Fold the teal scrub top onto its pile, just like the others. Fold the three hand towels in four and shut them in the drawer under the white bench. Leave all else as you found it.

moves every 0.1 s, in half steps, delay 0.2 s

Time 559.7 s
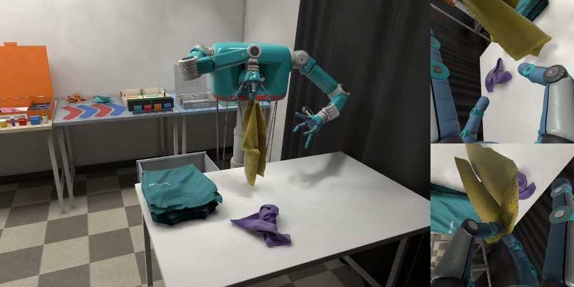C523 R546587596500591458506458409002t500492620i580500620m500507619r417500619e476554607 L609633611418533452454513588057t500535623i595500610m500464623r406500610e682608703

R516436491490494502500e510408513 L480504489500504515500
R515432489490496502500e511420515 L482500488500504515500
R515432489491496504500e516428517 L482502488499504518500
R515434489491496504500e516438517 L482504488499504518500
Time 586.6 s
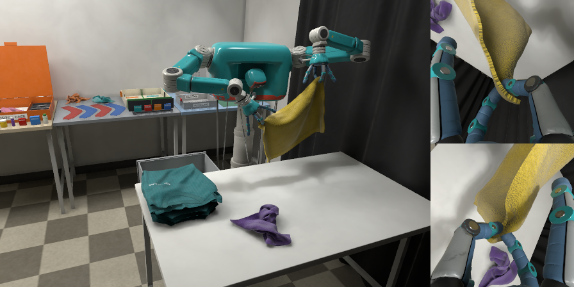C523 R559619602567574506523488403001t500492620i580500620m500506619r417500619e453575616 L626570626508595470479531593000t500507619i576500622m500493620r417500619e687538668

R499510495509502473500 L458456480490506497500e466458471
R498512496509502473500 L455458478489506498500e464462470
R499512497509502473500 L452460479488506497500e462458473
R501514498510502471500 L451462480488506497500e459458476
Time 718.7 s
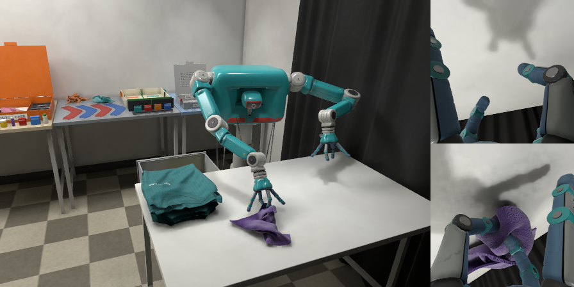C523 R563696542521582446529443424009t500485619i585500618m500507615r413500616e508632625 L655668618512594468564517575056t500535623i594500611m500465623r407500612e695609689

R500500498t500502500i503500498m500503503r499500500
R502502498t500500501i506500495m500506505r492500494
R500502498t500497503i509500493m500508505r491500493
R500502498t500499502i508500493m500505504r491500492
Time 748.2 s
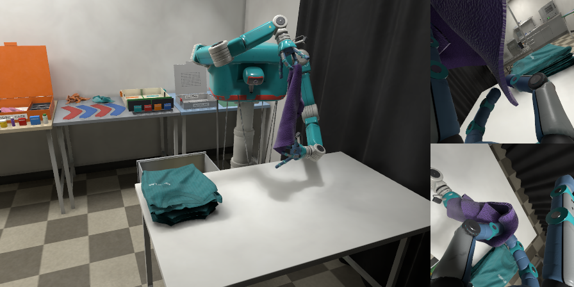C523 R587554598527579445418489444003t500493619i583500619m500510620r425500622e510542612 L586650594410481462466480592011t500513622i595500609m500488622r405500610e639629680

Lt500490495i498500501m500515492r502500502
Lt500499500i501500499m500502500r499500499
Lt500495498i500500499m500508496r499500499
Lt500487492i499500500m500519487r501500501
Lt500480487i497500502m500526479r504500503
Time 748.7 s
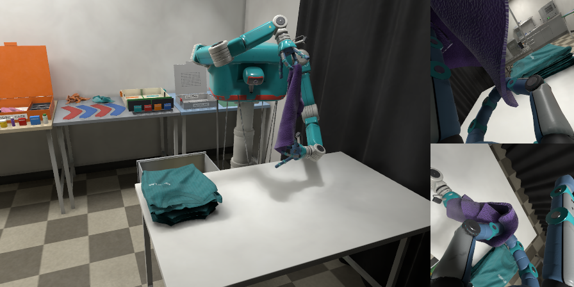C523 R587554598527579445418489444003t500493619i583500619m500510620r425500622e510542612 L586650594410481462466480592003t500510621i592500612m500493620r407500611e639629680

Lt500481487i496500503r505500504
Li497500502r505500504
Lr505500504
hold
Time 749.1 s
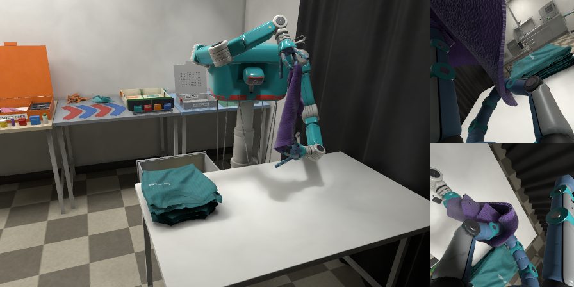C523 R587554598527579445418489444003t500493619i583500619m500510620r425500622e510542612 L586650594410481462466480592001t500508621i585500617m500493620r411500615e639629680

Li501500499
hold
hold
Li503500498
hold
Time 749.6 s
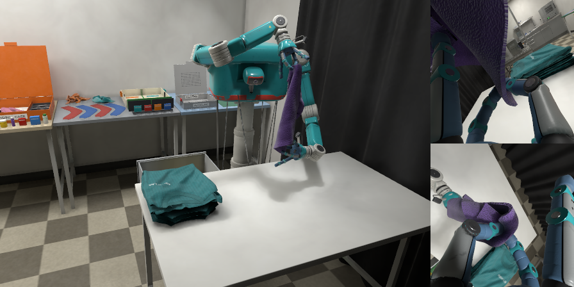C523 R587554598527579445418489444003t500493619i583500619m500510620r425500622e510542612 L586650594410481462466480592001t500508621i581500620m500493620r415500617e639629680

R498498500 L504496503
R490498497498498498500 L512494504501498496500
R481500493499496496500e469506489 L523490505501498492500e532498515
R470500487499492492500 L535486507500498486500
R462504482498488490500 L545480509501498482500
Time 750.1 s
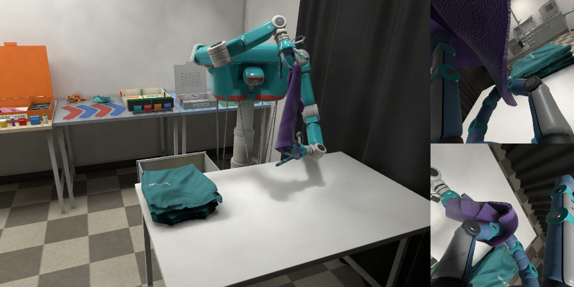C523 R585554597529578445418490443003t500493619i583500619m500510620r425500622e507543611 L589650595409484461464481591001t500508621i582500620m500493620r415500617e643628682

R455508479498486490500 L553474510501498480500
R453512477498484490500 L559468511501496478500
R453514477498484488500 L561464513502496476500
R453518477496484487500 L559462513502496474500
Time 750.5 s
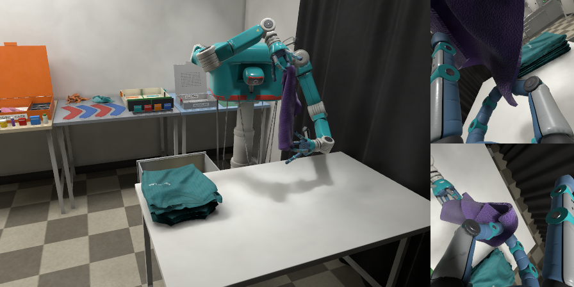C523 R575557592542574448425496434003t500493620i583500619m500510620r425500622e493550608 L602645597409500459459486590001t500508621i582500619m500493620r415500617e655626688

R455520479496484487500m500474480 L555458510502496474500
R457524479496484487500 L553454510502496474500e573450515
R461528480496484487500 L549450511502498474500
R464532481496482487500 L547448511502498474500
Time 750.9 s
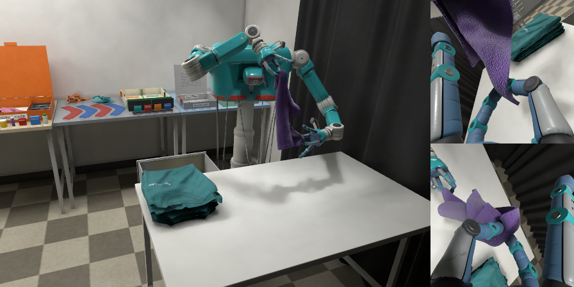C523 R566562587555568451433500425003t500493620i583500619m500509620r425500622e477561608 L614636599412519456454493589001t500508621i582500619m500493620r415500617e670617693

R466536483498482488500 L543444510502496476500
R468538483498484488500t500517488 L539440510502496476500m500527478
R472540486496484487500 L535440511502496474500
R474542486496482485500e443550532 L535438511502498472500
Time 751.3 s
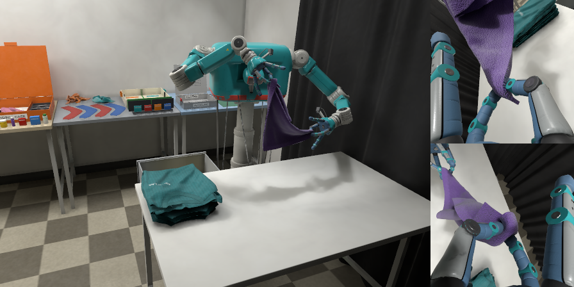C523 R559570583567561458444504418003t500492620i583500619m500509620r425500622e464573612 L623625601418535454451501587001t500508621i582500619m500493621r415500617e684604695

R477544489496482485500 L531436511502498472500
R479544491496482487500 L525434510502496474500
R485546494496482487500 L519432509502496474500
R490550497496482487500 L515430508502496472500
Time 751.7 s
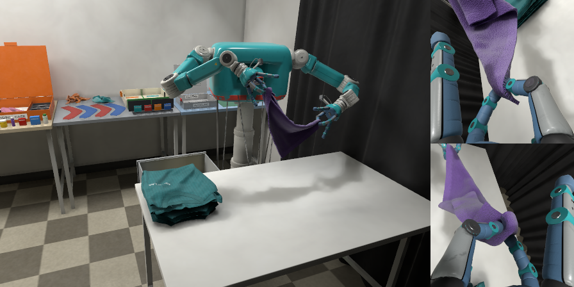C523 R556579581577554465454507411003t500492620i583500619m500509620r425500622e453583618 L629614602427550453450508586001t500508621i582500619m500493621r415500617e693586695

R496552499496482485500 L511430510502496472500
R500550502496482485500 L505430509502496472500
R501550504496482487500 L501430510502498472500
R501550504496482487500 L501428510502498472500
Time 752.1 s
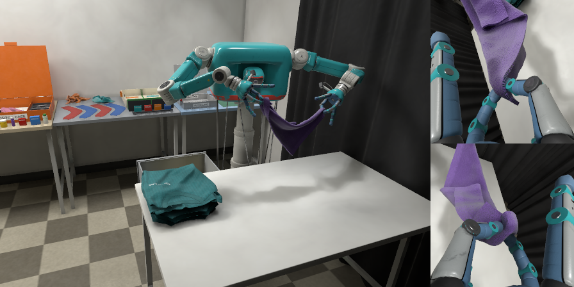C523 R555590580586544474468508406003t500492621i583500619m500508620r425500622e449593625 L631599604441565452450517585001t500508621i583500619m500493621r415500617e697570693

R501552504496482487500 L499428510502496472500
R505552507494482485500 L492428511502496472500
R511548510494482485500 L486430510502496472500
R516546513494482487500 L482432510502496472500
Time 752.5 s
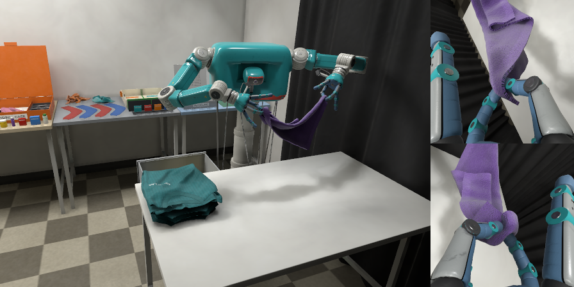C523 R555602581593535485481508402003t500492621i583500619m500508619r425500622e450601631 L631585606457577452452526584001t500508621i583500619m500493621r415500617e697558688

R522548515496480487500 L477434507502496472500
R526548518496480487500 L471434506502496470500t500482487
R529544521494480487500 L467434507502496470500
R533540523494482485500 L462438509502496470500
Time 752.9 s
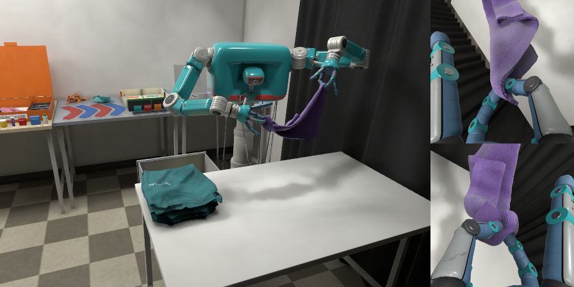C523 R560612585597524498496507400003t500491621i583500619m500508619r425500622e457611635 L627571607476585453456534583001t500507621i583500619m500493621r415500617e692550675

R537538526496482485500 L458442508502496470500
R539536526496482487500 L459444506502496472500e443442435
R537528524496482489500m500476482 L459452504502498474500e443436449
R533522521495486491500 L463462505501498478500e451440464
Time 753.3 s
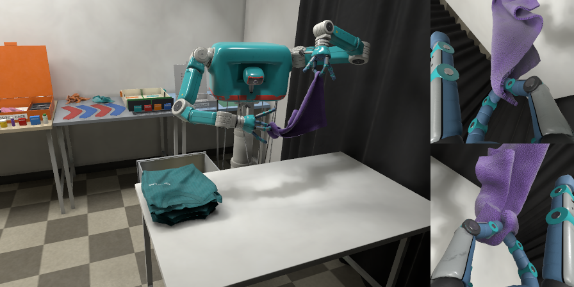C523 R569622590598513512512503401003t500491621i583500619m500507619r425500622e468617638 L618557608499589454463542583001t500507621i583500619m500493621r415500617e682539660

R526514518497490493500t500519486 L471472504502498484500e463452478
R518508513499494496500 L479480503501498490500e472466486
R509502507498496498500 Le489486494
L498496502
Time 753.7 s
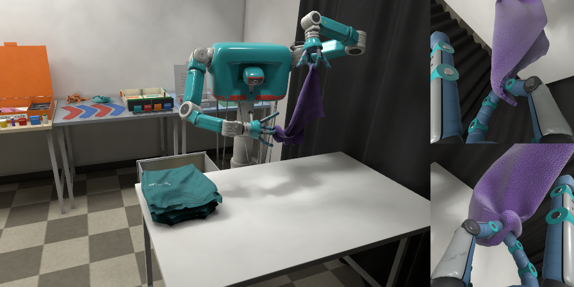C523 R574625593598508519519500402003t500491621i583500619m500507619r425500622e475619639 L612553608509589455466545583001t500507621i583500619m500493621r415500617e673529654

hold
hold
hold
Rt500518487i503500498m500478483r499500500
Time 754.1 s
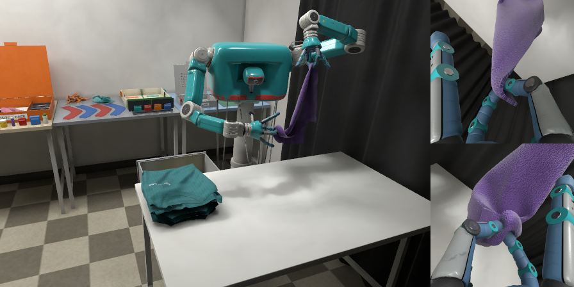C523 R574625593598508519519500402003t500491621i583500619m500507619r425500622e476619639 L613553608509589455466545583001t500507621i583500619m500493621r415500617e673528654

Rt500509493i504500497m500488492r492500496
Rt500497500i509500493m500503502r486500492
Rt500491501i508500494m500512504r484500490
Rt500491502i508500494m500514505r487500491
